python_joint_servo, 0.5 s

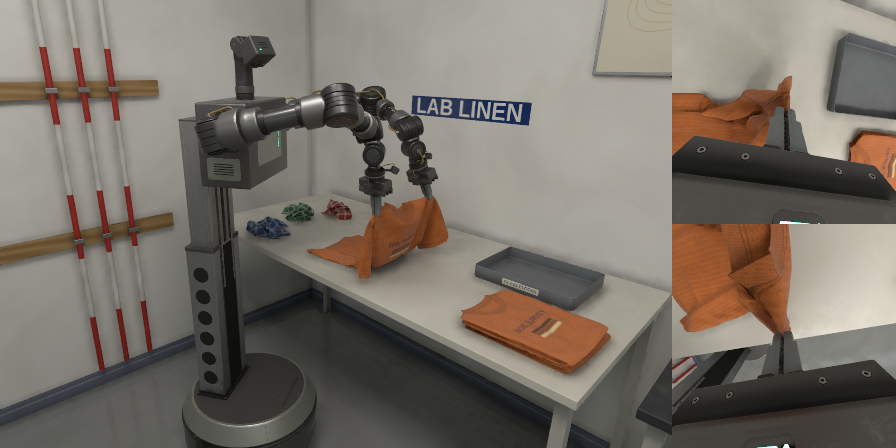R joints 106 0 -115 93 -59 11 -55, 513 8 262, 6 9 -99, 86 -51 0, 3. L joints 102 18 -120 77 -69 -6 22, 676 262 262, 32 24 -92, 78 -61 12, 4. Torso joints 856. Base. Camera 749 -1502 736, -23 92 -32, 97 25 1
right.servo_j([1.851, -0.007, -2.009, 1.620, -1.032, 0.197, -0.962])
right.gripper.move(0.003)
left.servo_j([1.784, 0.319, -2.091, 1.345, -1.208, -0.112, 0.391])
left.gripper.move(0.004)
torso.move(0.856)
base.move(0.000, 0.000, 0.000)

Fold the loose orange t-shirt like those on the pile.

right.servo_j([1.852, -0.006, -2.007, 1.623, -1.033, 0.198, -0.960])
right.gripper.move(0.001)
left.servo_j([1.785, 0.317, -2.090, 1.344, -1.210, -0.112, 0.394])
left.gripper.move(0.001)
